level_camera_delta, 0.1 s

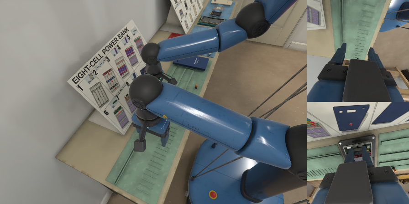R -30 579 483, -1 100 0, 42 0 91, 27. L -33 497 241, 0 100 0, 90 0 -43, 69. Base. Camera 626, -5 79 61, 100 7 0

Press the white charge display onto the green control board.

R500503500500500500473 L500500500 B500500500
